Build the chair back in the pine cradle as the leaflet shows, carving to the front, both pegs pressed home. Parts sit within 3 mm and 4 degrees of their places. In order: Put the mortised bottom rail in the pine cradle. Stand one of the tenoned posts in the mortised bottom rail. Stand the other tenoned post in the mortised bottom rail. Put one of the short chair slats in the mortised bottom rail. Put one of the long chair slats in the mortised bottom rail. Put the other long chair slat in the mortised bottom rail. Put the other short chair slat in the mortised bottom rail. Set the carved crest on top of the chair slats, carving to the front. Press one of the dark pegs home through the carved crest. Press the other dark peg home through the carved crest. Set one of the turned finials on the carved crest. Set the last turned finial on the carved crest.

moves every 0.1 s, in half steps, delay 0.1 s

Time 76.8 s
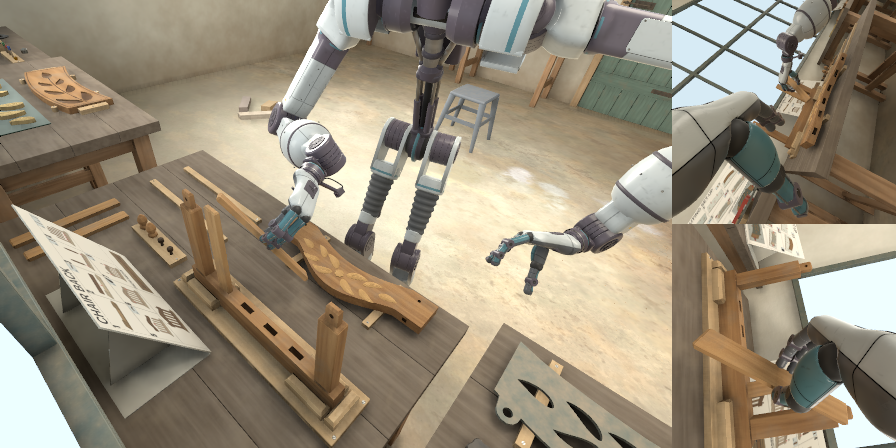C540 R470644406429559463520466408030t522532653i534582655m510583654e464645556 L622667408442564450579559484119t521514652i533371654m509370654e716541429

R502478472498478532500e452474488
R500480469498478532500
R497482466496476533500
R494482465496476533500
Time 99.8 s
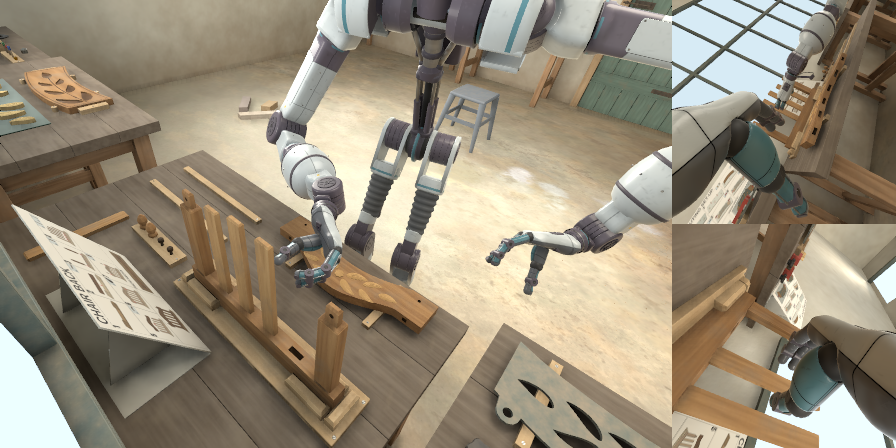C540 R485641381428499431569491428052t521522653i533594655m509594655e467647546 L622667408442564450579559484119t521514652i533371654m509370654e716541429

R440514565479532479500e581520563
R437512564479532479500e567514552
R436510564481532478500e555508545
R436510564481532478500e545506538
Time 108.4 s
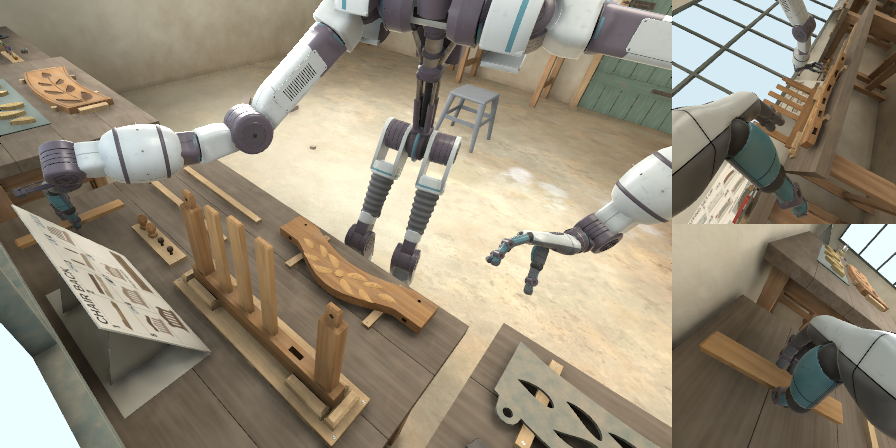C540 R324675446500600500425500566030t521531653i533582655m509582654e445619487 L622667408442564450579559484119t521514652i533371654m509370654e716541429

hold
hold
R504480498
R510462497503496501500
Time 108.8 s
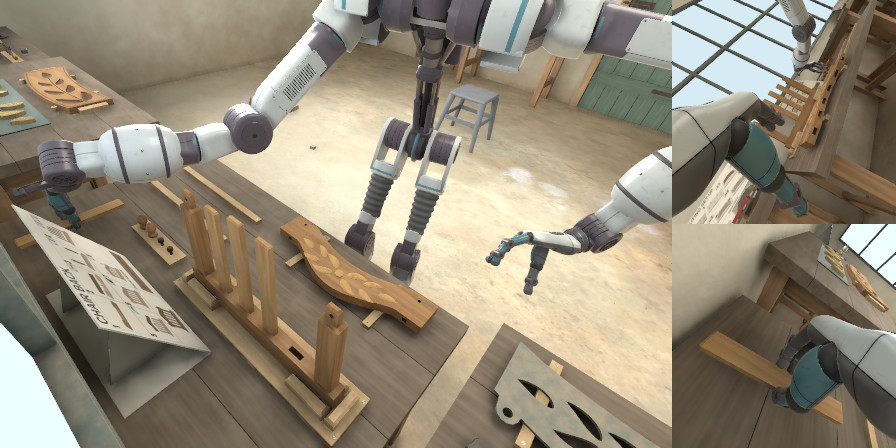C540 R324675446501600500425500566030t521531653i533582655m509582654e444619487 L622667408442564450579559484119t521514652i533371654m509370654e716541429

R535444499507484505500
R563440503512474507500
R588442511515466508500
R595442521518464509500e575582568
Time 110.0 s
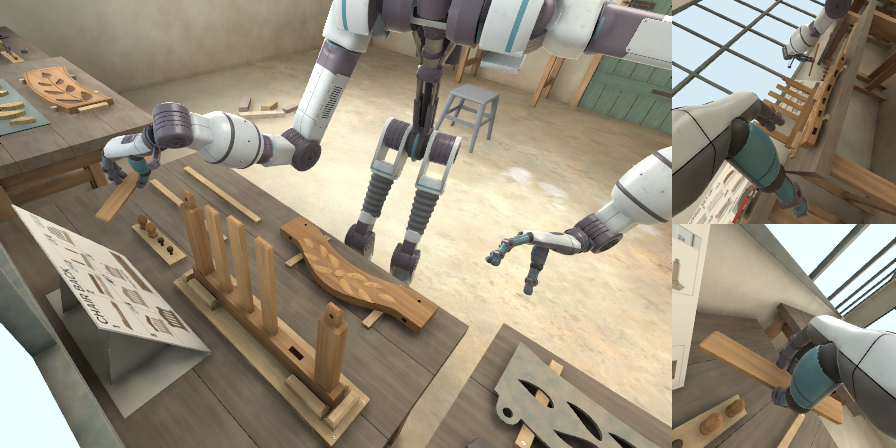C540 R371645456474594521404472506030t521531653i533582655m509582655e478651520 L622667408442564450579559484119t521514652i533371654m509370654e716541429

R597474493520464508500
R596478487520464508500
R593482482518464509500e520506564
R593486477519464511500
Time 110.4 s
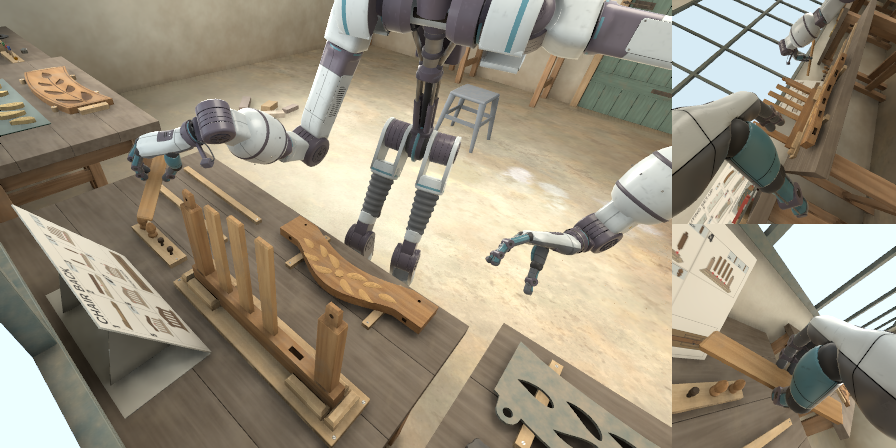C540 R390639455461589525408466478030t521531653i533582655m509582655e485654535 L622667408442564450579559484119t521514652i533371654m509370654e716541429

R589490473519464511500
R588492466519464511500
R585494461517464512500e501498539
R585496459517464512500e497496535
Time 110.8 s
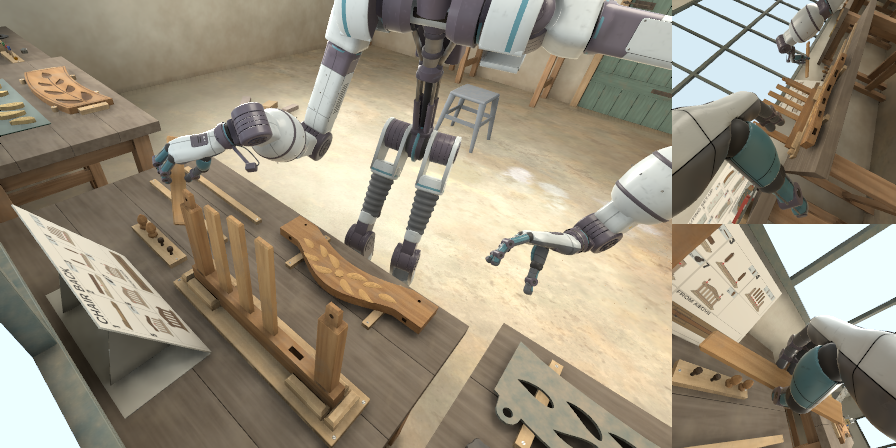C540 R407637449448582524420463452030t521531653i533582655m509582655e488655546 L622667408442564450579559484119t521514652i533371654m509370654e716541429

R583498455518466514500e494496529
R581500452518466514500e493494521
R580504450518464514500e491494518
R578504449516464515500e489496514
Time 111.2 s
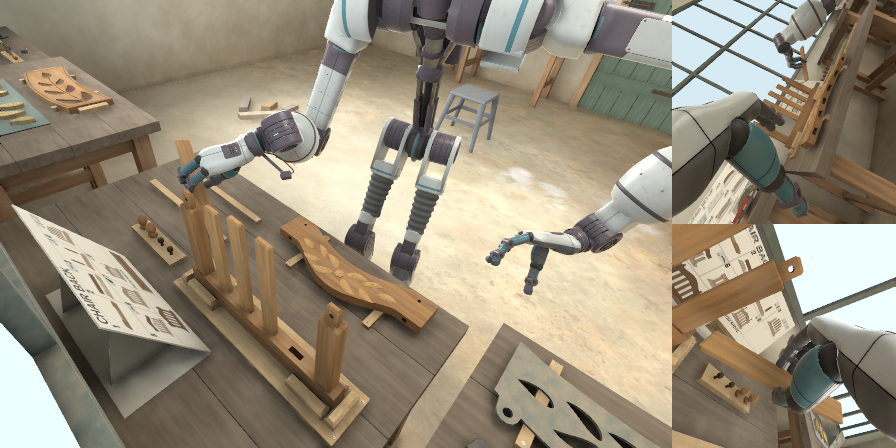C540 R423636440434573520438463431030t521531653i533582655m509582655e487654552 L622667408442564450579559484119t521514652i533371654m509370654e716541429

R579504446515464517500e486496509
R578502445515466517500e483494502
R574502442515466517500e480494496
R573504440515464517500e479494493
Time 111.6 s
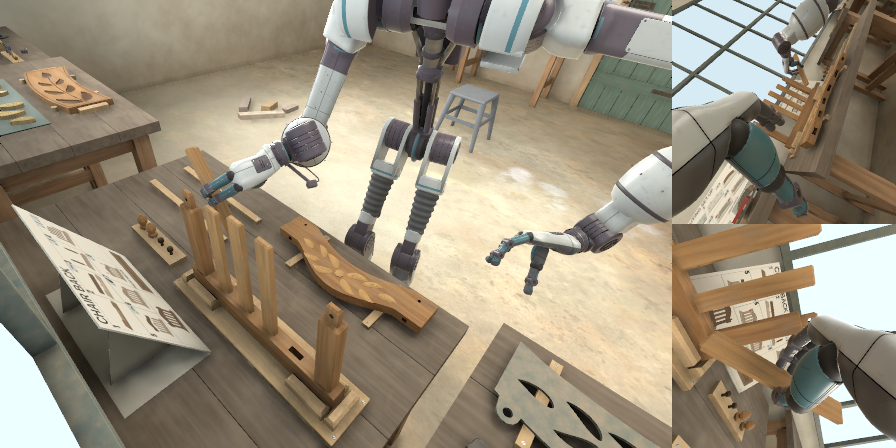C540 R438635429423563510461465415030t521531653i533582655m509582655e484653553 L622667408442564450579559484119t521514652i533371654m509370654e716541429

R573506440513464518500e478496491
R571502439511464519500e475494485
R568502438511464519500e473494482
R566504435511464519500e473492477
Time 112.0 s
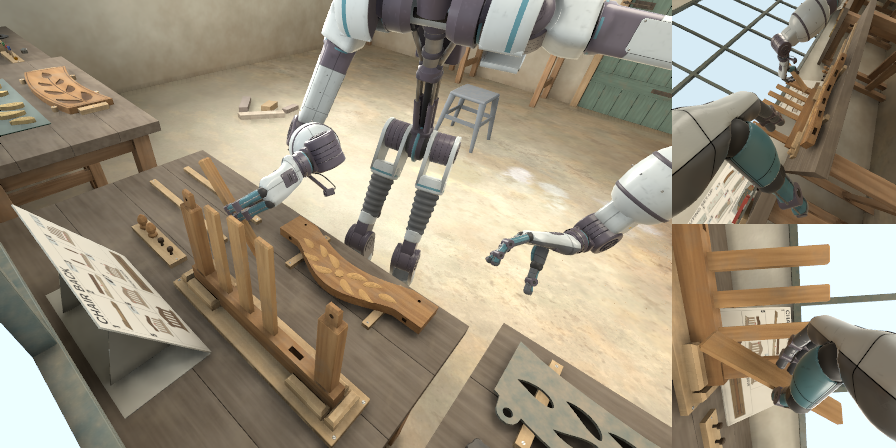C540 R452635417414551496487470405030t521531653i533582655m509582655e481652551 L622667408442564450579559484119t521514652i533371654m509370654e716541429

R567502432510464520500t501524493i499487496m500487495e472492474
R566500430508464521500e470490470
R565502428506464522500e468490466
R563500427504464522500e468490462
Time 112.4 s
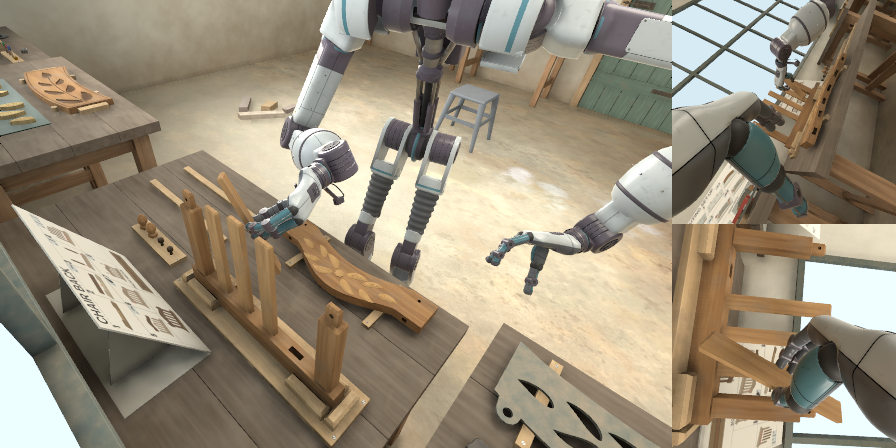C540 R466635403410539478514477404030t521531653i534581654m509582654e476651545 L622667408442564450579559484119t521514652i533371654m509370654e716541429

R563498427504464522500e467488458
R562496426502464523500e466486457
R563496423502464523500e466484452
R563496423502464523500e465482450
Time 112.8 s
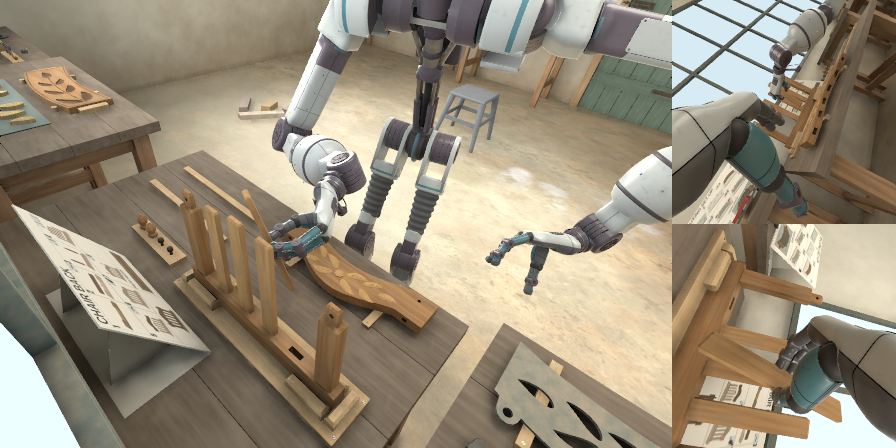C540 R479633388413525458539484409030t521531653i534581654m510582654e470649537 L622667408442564450579559484119t521514652i533371654m509370654e716541429

R562492426500464522500e463480447
R560490427500464522500e462476445
R559492429500464522500e462476445
R555490429497466521500e463472442
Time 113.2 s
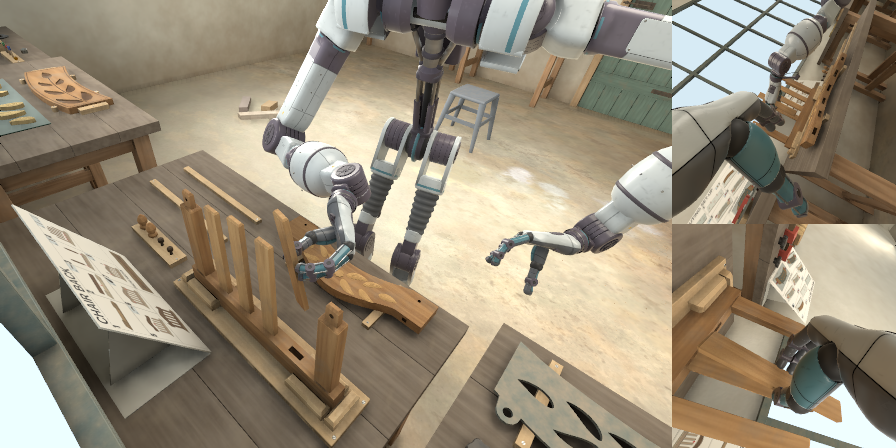C540 R492631372422511439561492421030t521531653i534581654m510582654e465646527 L622667408442564450579559484119t521514652i533371654m509370654e716541429

R532502429499472516500e468474447
R507510428500478513500e471474450
R483520433500486509500e479478461
R470522443500492504500
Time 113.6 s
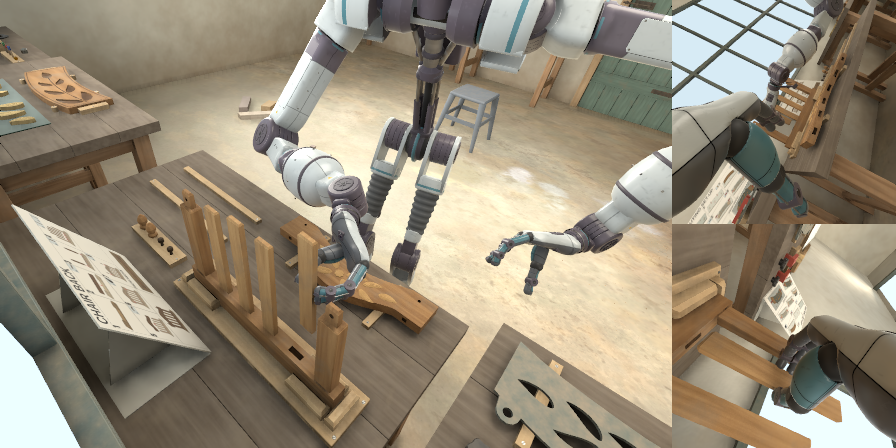C540 R498631358432501426574500432030t521531653i534581654m510582654e459641516 L622667408442564450579559484119t521514652i533371654m509370654e716541429

R471518458500496500500
R479514475
R489506490
R494500496
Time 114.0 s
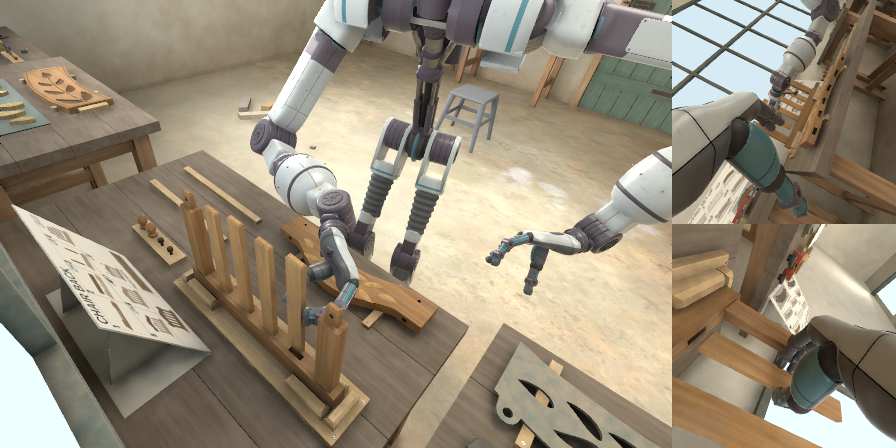C540 R493635350434501425575500434030t521531653i534581654m510582654e458639511 L622667408442564450579559484119t521514652i533371654m509370654e716541429

hold
Rt503525494
hold
R503504501498498501500
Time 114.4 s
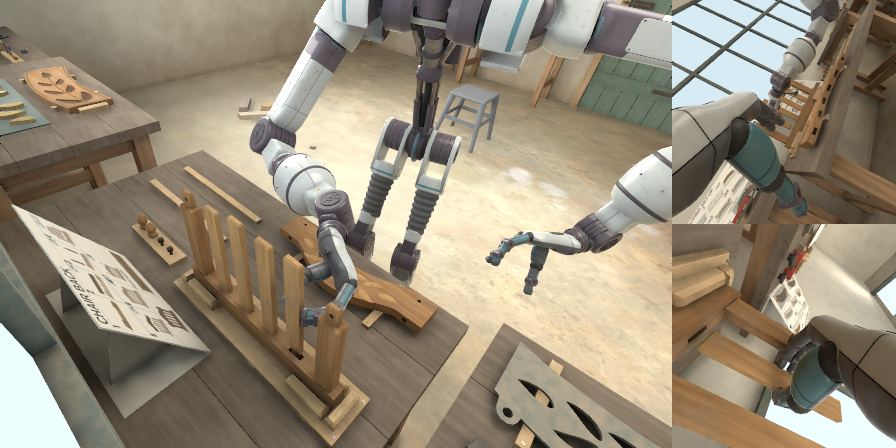C540 R493635350434501425575500434030t521531653i534581654m510581654e458639511 L622667408442564450579559484119t521514652i533371654m509370654e716541429

R504512503494498501500
R504518505494500501500
R504520503496500500500
R501514502496500502500
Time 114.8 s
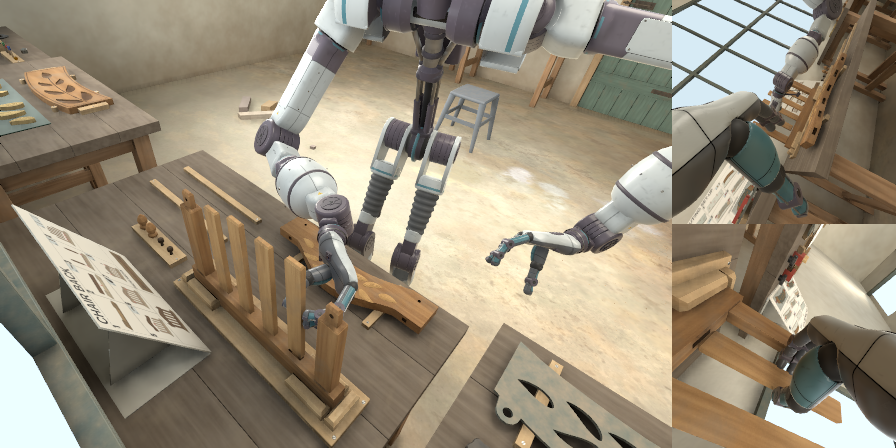C540 R494637351435498424576499435030t522531653i534581654m510581654e461641513 L622667408442564450579559484119t521514652i533371654m509370654e716541429

R501518502
R501518502
R500518500
R500524500
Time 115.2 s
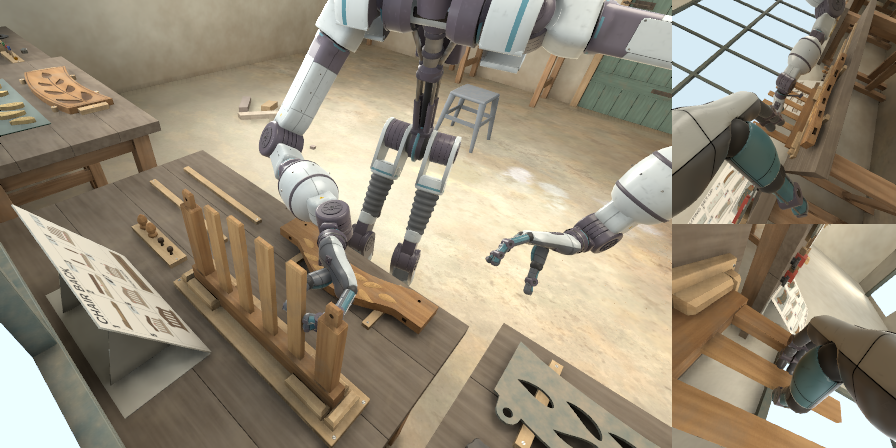C540 R494640351435497424576498435030t521531653i534581654m510581654e464643515 L622667408442564450579559484119t521514652i533371654m509370654e716541429

R500528500e514510506
R500528500e513510505
R500522500e511508504
R500512500e508504503
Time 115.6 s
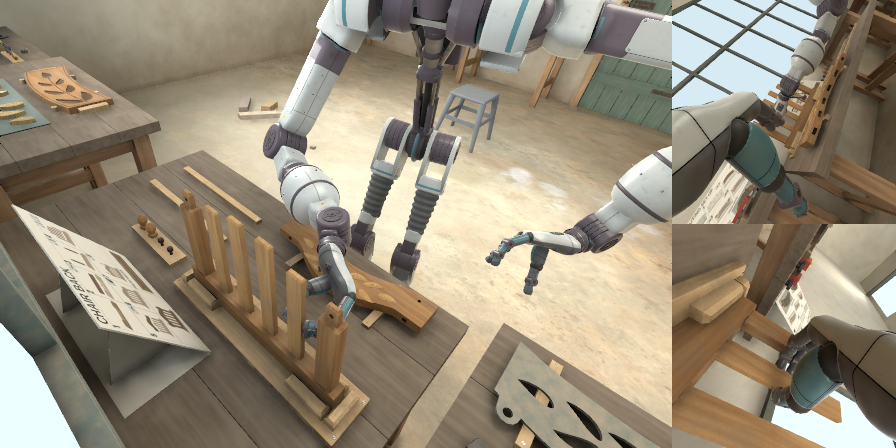C540 R494646351435497424576498435030t521531653i534581654m510581654e467645516 L622667408442564450579559484119t521514652i533371654m509370654e716541429

Re505502502
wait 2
R500506500
Rt503519495i498491497m499490496 L497500499500502500500
R500504500t501506499i499497499m500497499 L487498500504506498500
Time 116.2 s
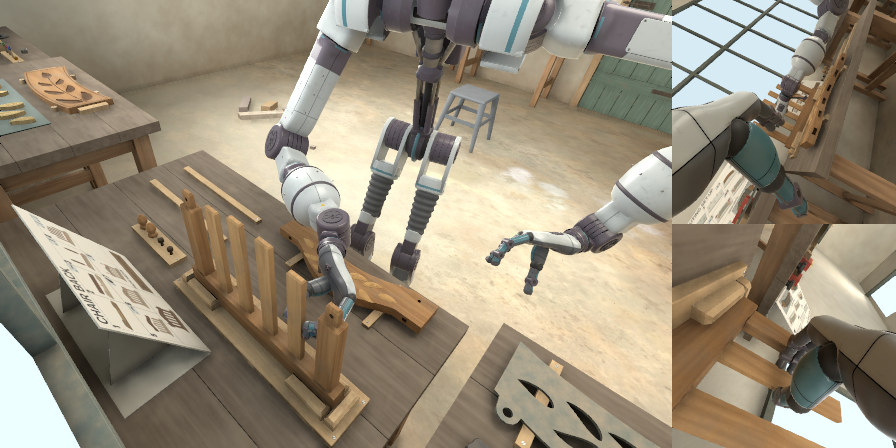C540 R494646351435497424576498435030t521531653i534581654m509581654e468646516 L622667408442564450579559484119t521514652i533371654m509370654e716541429

R498502501t500499500i500501500m500501500 L470496499507510497500
L443492501514516491500
R498500501i501501500m500501500 L420490505519524489500
R498498501t501500500m500501500 L410488510523528484500
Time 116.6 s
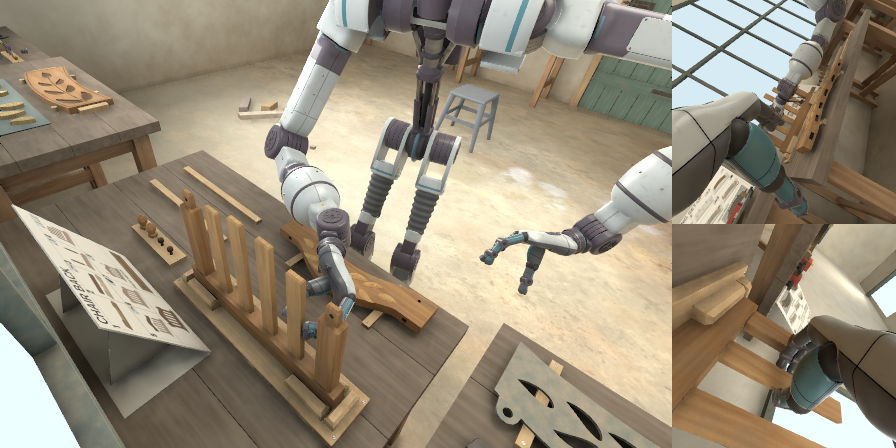C540 R494646351435497424576498435034t520528654i533582654m509583655e468646517 L616667408441568456580557481119t521514652i533371654m509370654e716541429

R500498504t501497500i500503500m500503500 L410488512524528482500
R511496514t501494500i500507500m500508500 L412488511525526479500
R523494529501502497500t501500500i500503500m500502500 L412490511524524477500
R522492549504504494500t500503500i500499500m500499500e491500531 L410492510519512475500
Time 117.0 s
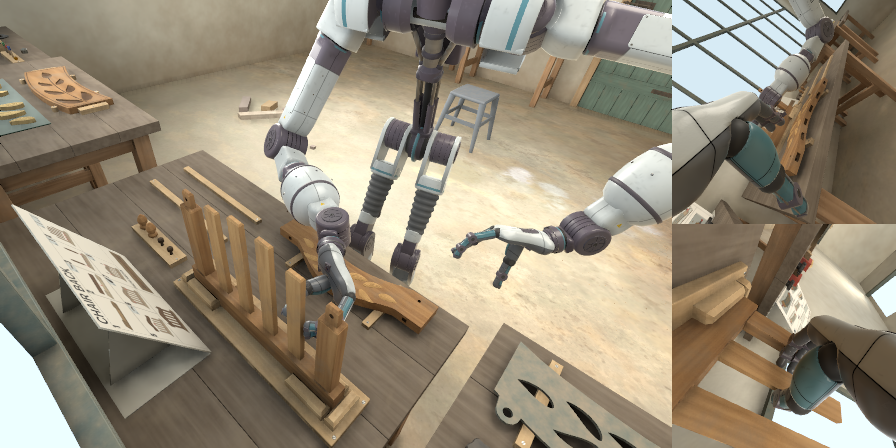C540 R494646352435497424576498435040t521526654i534586654m509586655e467646517 L599666411444580478583550474119t521514652i533371654m509370654e715542427

R512492565507506492500t500505500i500497500 L405492510514502473500
R495494563509508491500t500504500 L417490507509492478500
R482500544508510489500 L437492504506488484500
R473502526508510489500 L457496503504486489500
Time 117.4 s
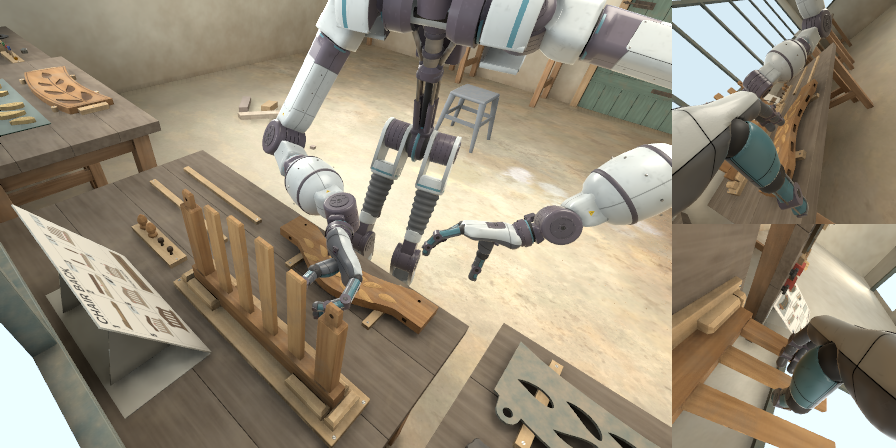C540 R496645364432504427573497432036t521529654i534585654m509586655e464646525 L581664413459590489589538476119t521514652i533370654m509370654e711550421

R469502519508510489500 L465498501503488492500
R468502520508508489500 L463496502503488492500
R464504531512510488500 L456496501503484492500
R461502548515514481500 L444498503504478489500
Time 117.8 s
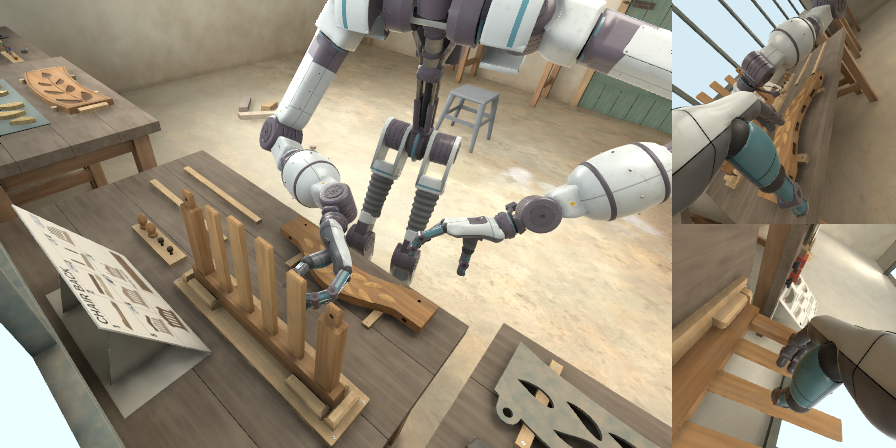C540 R490646369428513431569496427035t522531654i534585654m509585655e462644528 L573664413466593487594532485119t521514652i533371654m509370654e708555418

R458500565518518478500 L434498501506472488500
R460498577519520475500 L426496498506468488500
R458498587521522474500e473484549 L421500498506464490500
R460496593522522472500e471482550 L418504500508462489500e442610481
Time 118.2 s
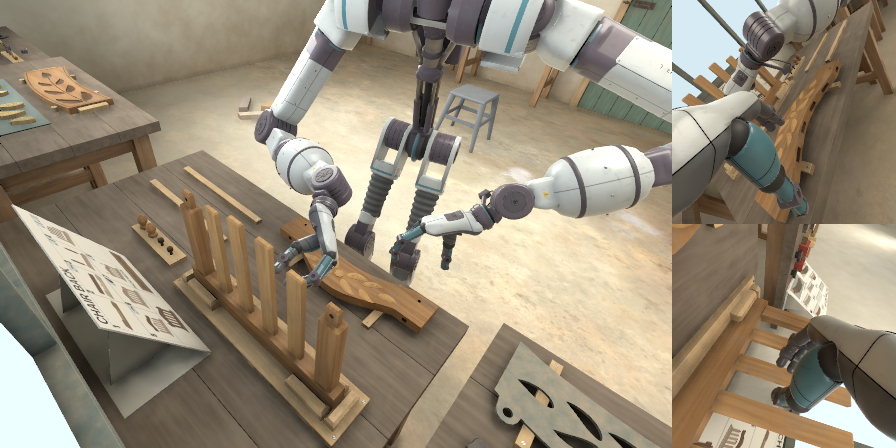C540 R482647381425531442560496420034t522531654i534585654m509585655e457642535 L561663413476596486597525504119t521514652i533371654m509370654e703567414

R457496594521522470500e473480551 L417506498508462489500
R453498592521524470500e474480552 L415506499508462489500
R447498588519524471500 L414504497509462491500
R440500582518522469500 L413502500509464491500
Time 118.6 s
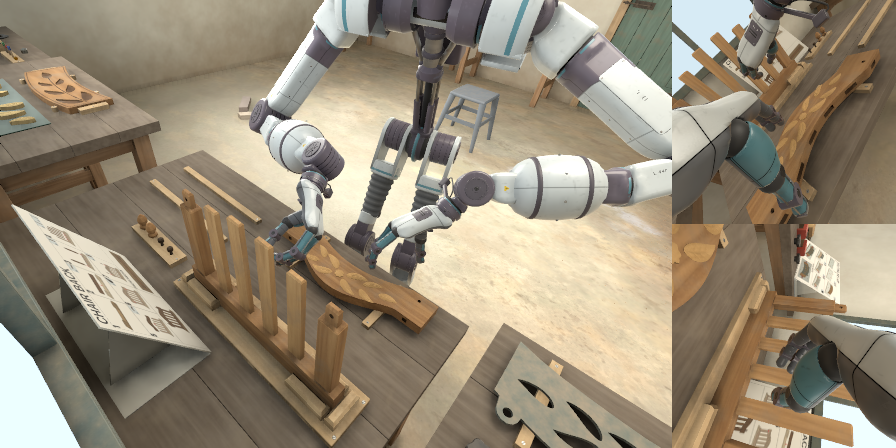C540 R473647400426553458547497412034t522531654i534585654m509585655e450638546 L545664412487598488594517531119t521514652i533371654m509370654e690589410

R431504578517522467500 L411500501509464491500
R422508573517522467500 L411492501507462492500
R415514568517522465500 L414488502510462493500
R406518559515520466500 L421492503510464493500
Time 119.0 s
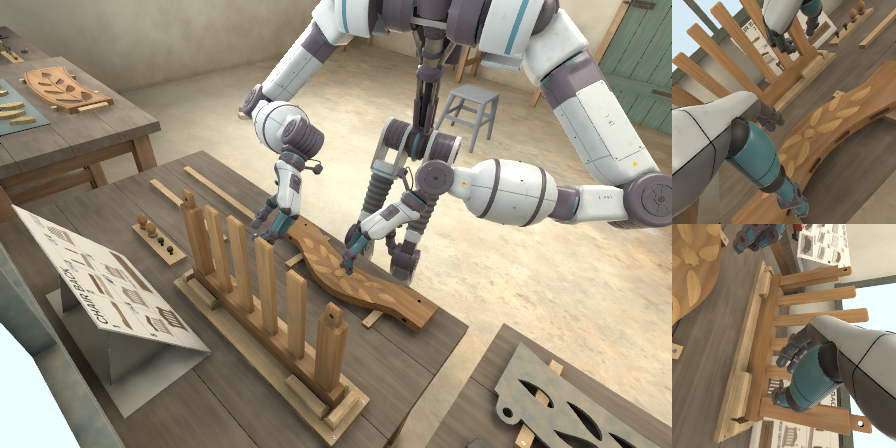C540 R461649417435572476534499406034t522531654i534585654m509585655e443630558 L528664412494600493583509555119t521514652i533371654m509370654e668610408

R399520549514520464500 L430502503508468494500e392564501
R392524539511518463500 L452528501504476494500e424548508
R386524531509516463500 L471546501503486496500e458532514
R380522523507516463500 L489546501501494497500
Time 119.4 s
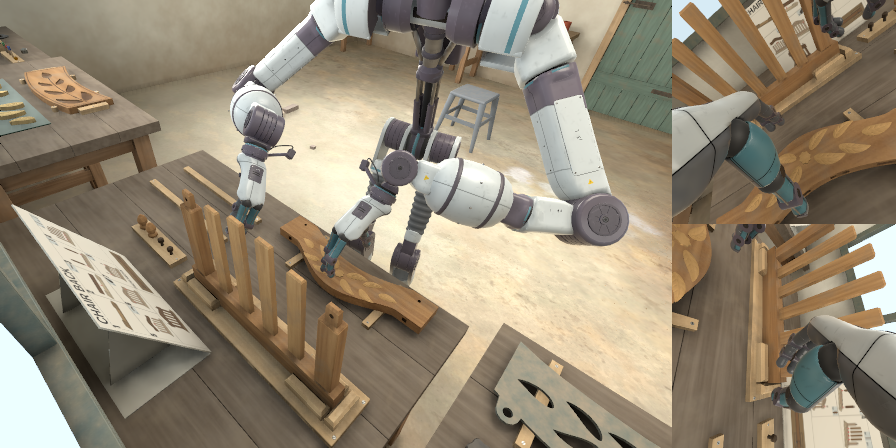C540 R442654428453588491522502402034t522531654i534585654m509585655e434618568 L515664413499600499569501573119t521514652i533370654m509370654e648623409

R377516513507514463500 L497530499
R374508501504514462500 L500514500
R373504495501512462500
R378508490500512464500
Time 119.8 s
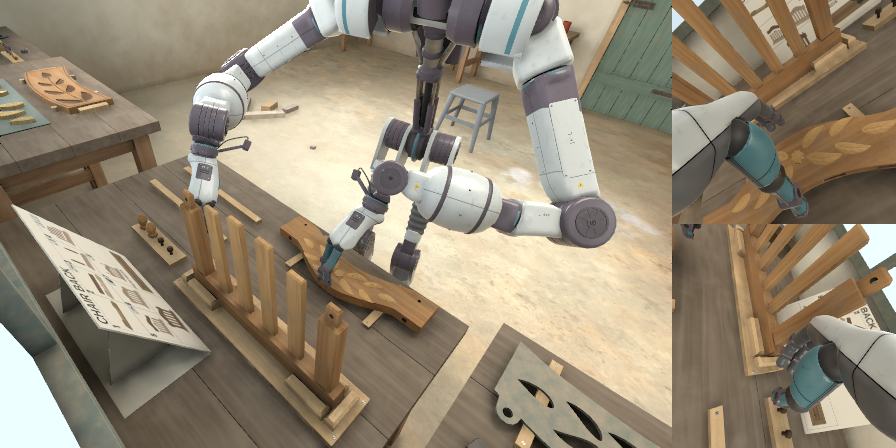C540 R419658431476597499513502401034t522531654i534585654m509585655e425607571 L514671413500600500567500575119t521514652i533371654m509370654e646626411

R390516489499510470500
R425536492498506479500
R457548499498504487500
R486546502500502496500
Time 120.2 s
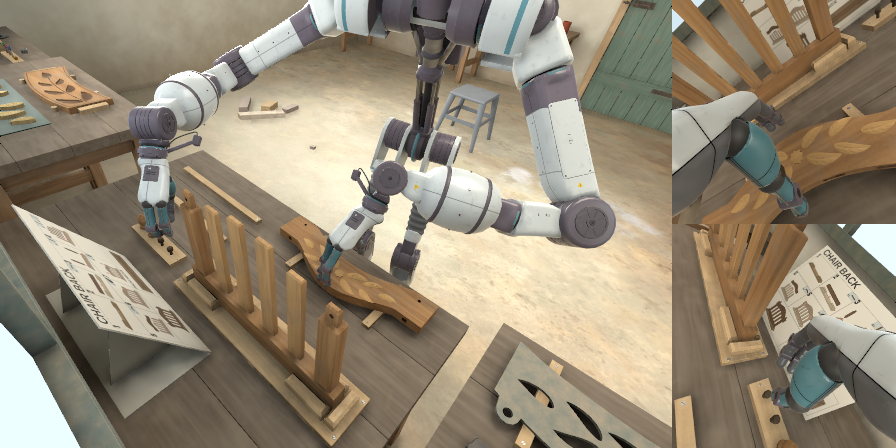C540 R398662429498600500507500400034t522531654i534585654m509585655e422605565 L514671413500600500567500574119t521514652i533371654m509370654e646626411

R496530502
R501516502
hold
hold
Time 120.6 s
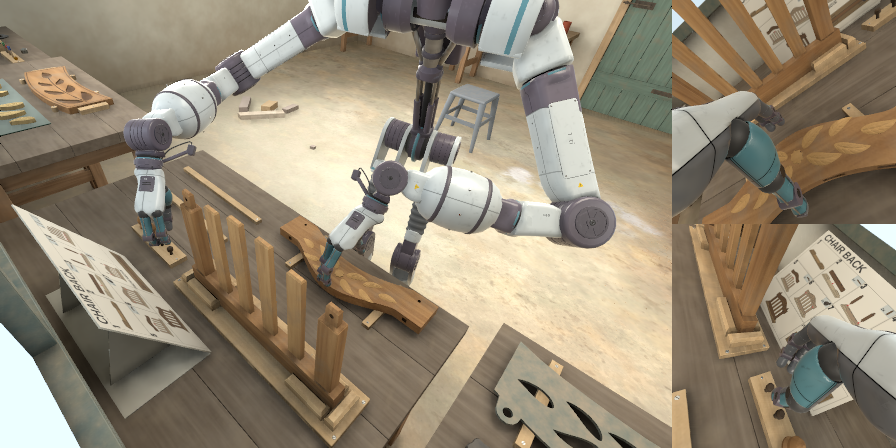C540 R396669429500600500506500400034t522531654i534585654m509585655e423607564 L514671413500600500567500574119t521514652i533371654m509370654e646626411

hold
L494514501
L487526502
L486534502
L492534502
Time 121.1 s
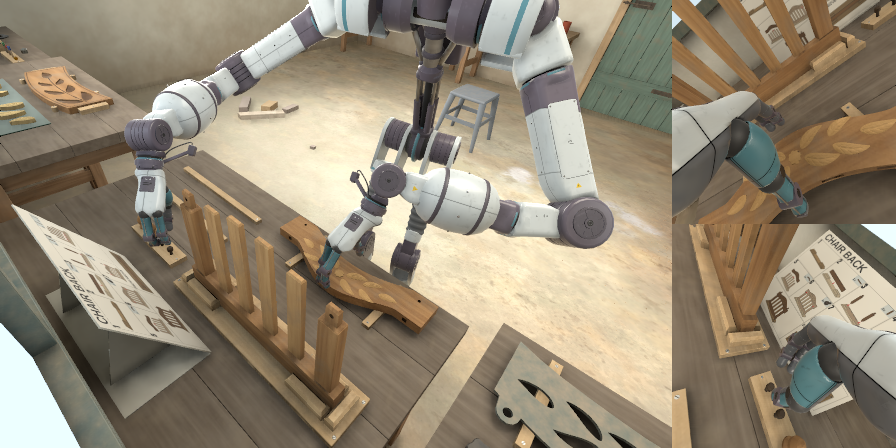C540 R397669429500600500506500400034t522531654i534585654m509585655e423607564 L513674413500600500567500574119t521514652i533371654m509370654e645627412

L496536502e502506508
L500536500e503504507
L499530498e503504505
L500522500e503504505
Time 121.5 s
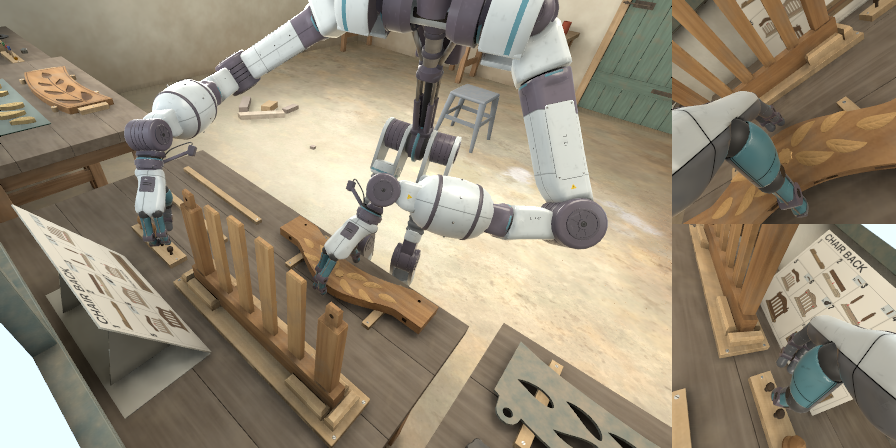C540 R396669429500600500506500400034t522531654i534585654m509585655e423607564 L511681414500600500567500574119t521514652i533371654m509370654e645628413

L500512500
hold
hold
Lt500499500i500504501m500502500
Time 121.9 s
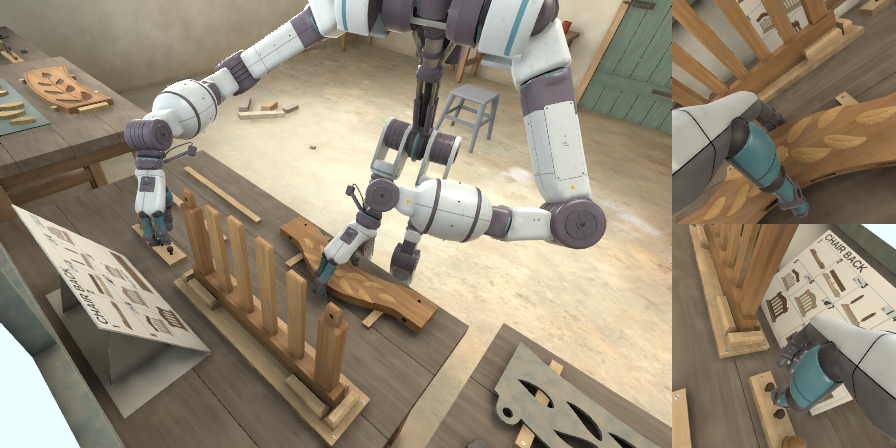C540 R396669429500600500506500400034t522531654i534585654m509585655e423607564 L511684414500600500567500574119t521514652i533371654m509370654e645629414

Lt500496501i500508501m500505500
Lt500495501
Lt500493501i501505500m500505500
Lt500493501i501504500m500505500
Lt500494500i500504500m500505500
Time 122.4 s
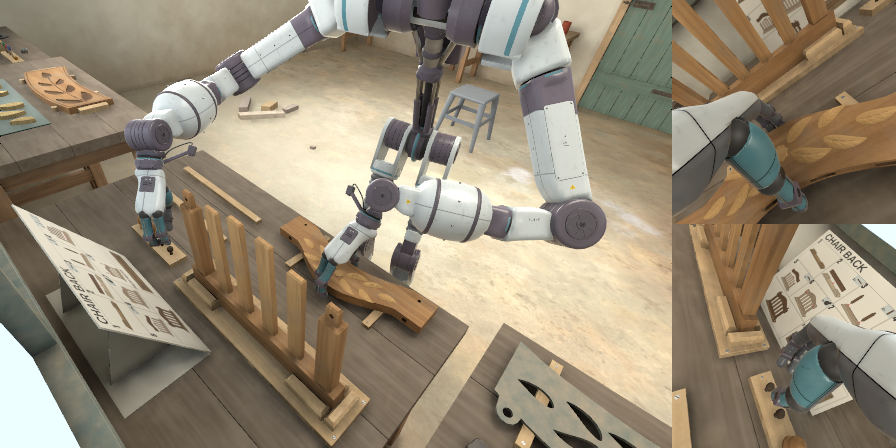C540 R396669429500600500506500400034t522531654i534585654m509585655e423607564 L511684414500600500567500574111t522508653i533379655m509375654e645629414

Lt500495500i500504500m500505500
Lt500501500i500504500m500505500
Li500504500m500505500
Li500504500m500505500
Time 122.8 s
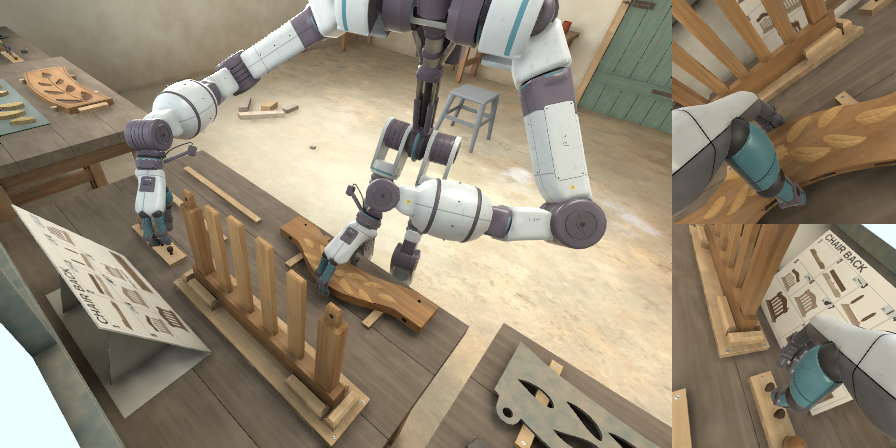C540 R396669429500600500506500400034t522531654i534585654m509585655e423607564 L511684414500600500567500574101t522504653i534384655m509381654e645629414

Li500499500m500505500
Lm500505500
Lt500498500i500501500m500501500
Lt500484502i499509501m500507500
Lt501468502i499517501m500515499
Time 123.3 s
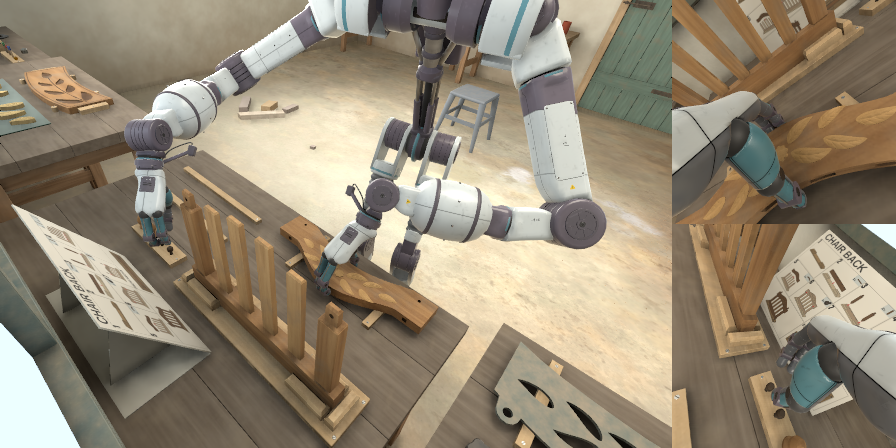C540 R396669429500600500506500400034t522531654i534585654m509585655e423607564 L511684413500600500567500574100t522505653i534385655m509386654e645629414

Lt501457500i499522500m500521498
L500498500
L500486500t501458499m500521497
L500472500t501459499i498522499
L500450500
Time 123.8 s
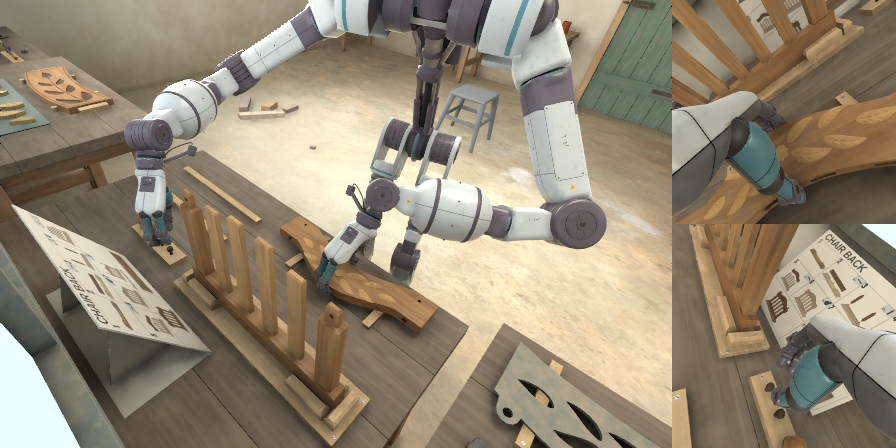C540 R396669429500600500506500400034t522531654i534585654m509585655e423607564 L512684414500600500567500574094t522502654i534387655m509387655e645629414

R500498500 L500438500
L498440501e491488482
L500456500e492490484
L500476500e495494489
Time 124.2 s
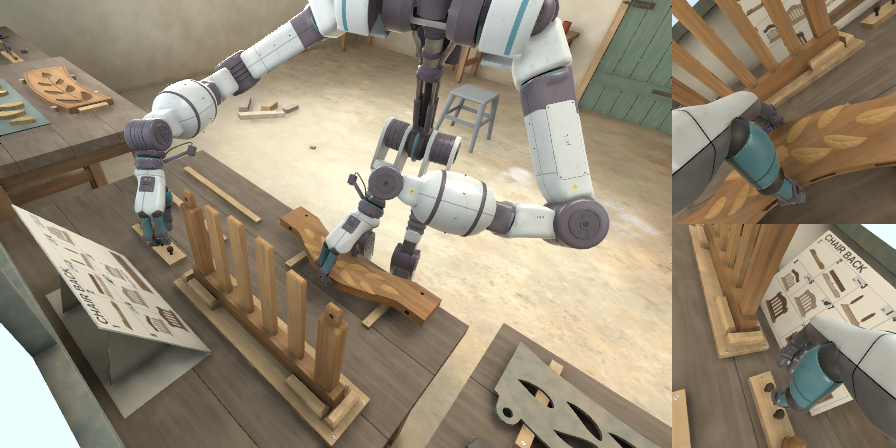C540 R396669429500600500506500400034t522531654i534585654m509585655e423607564 L512674414499600499567501574094t521502654i534387655m509387655e645628412

L500490500e496498495
Le496498497
hold
hold
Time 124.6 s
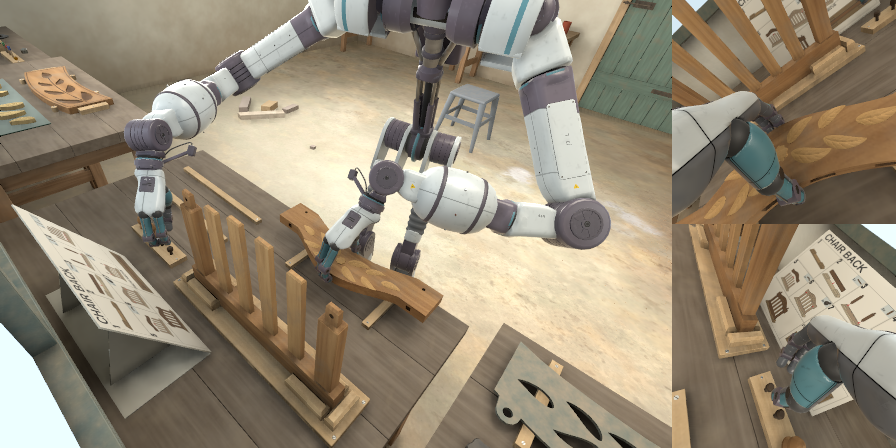C540 R396669429500600500506500400034t522531654i534585654m509585655e423607564 L511671413500600499567501574094t521502654i534387655m509387654e644627411

hold
L500478500
L496456497498500501500
L487432491491500509500e492490484
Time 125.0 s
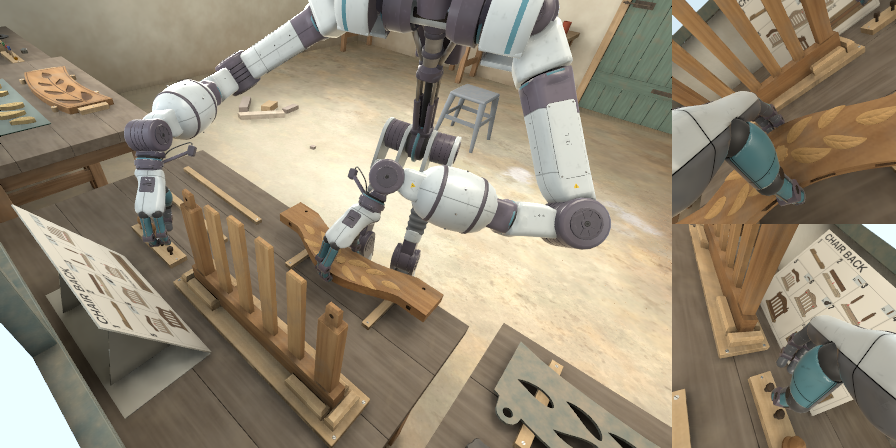C540 R396669429500600500506500400034t522531654i534585654m509585655e423607564 L511669413500600499567501574094t521502654i534387655m509387654e644627411

L478422482483500515500e495490485
L472420474476500520500e497492488
L468424471474500524500e497496495
L466426472470500526500e498498496
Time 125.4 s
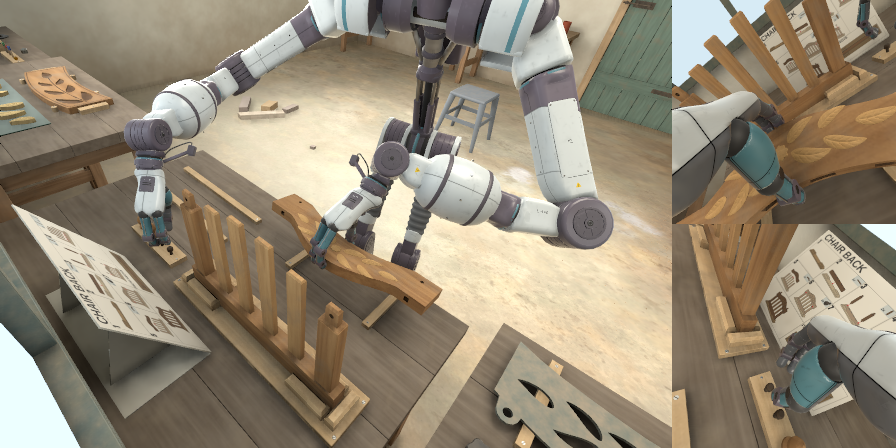C540 R396669429500600500506500400034t522531654i534585654m509585655e423607564 L506655409488598486566519573094t521502654i534387655m509387654e643625409

L466422470471500527500e498500496
L466418470471500527500e496498495
L468418471470500526500e494500496
L466416472468500526500e491500495
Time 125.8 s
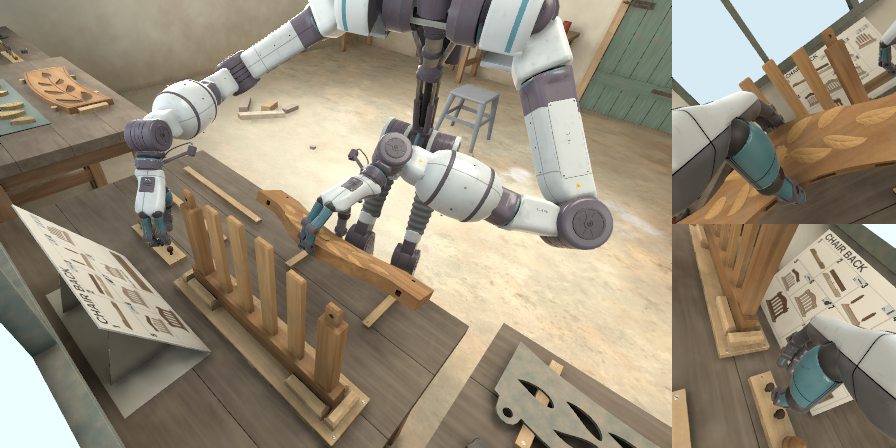C540 R396669429500600500506500400034t522531654i534585654m509585655e423607564 L499639402470589467559545567094t522502654i534387655m509387654e643625408

L466418472471500527500e489500496
L466422470471500527500e489502496
L466422467471500527500e485502496
L465426468468500526500e483504497
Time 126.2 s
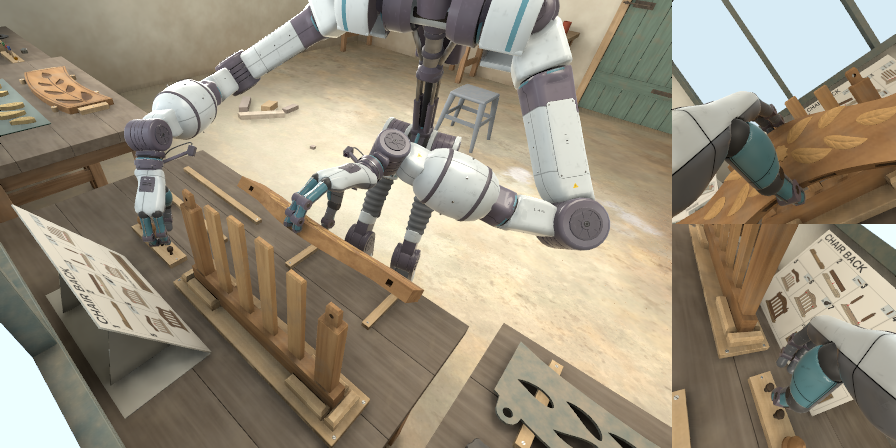C540 R396669429500600500506500400034t522531654i534585654m509585655e423607564 L491623395455573449549568555094t522502654i534388655m509388654e640625408

L465426468469500528500e481504498
L464430466469500528500e479504497
L463432465471500527500t502458499i499520500e474506497
L463430465471500527500e469504495
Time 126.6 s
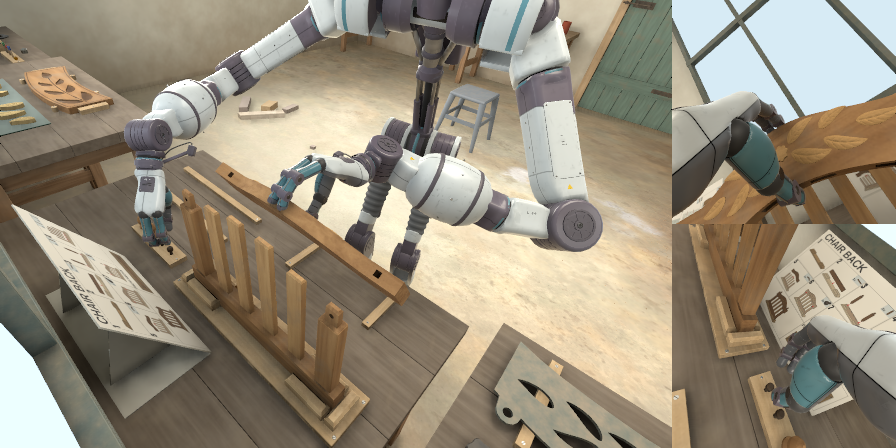C540 R396669429500600500506500400034t522531654i534585654m509585655e423607564 L484608387443551435534586538094t522503654i534388655m509388654e637626407

L463426465469500528500e465502492
L464424466468500526500e463498489
L465422468470500526500e458496487
L468422471472500525500e457492485
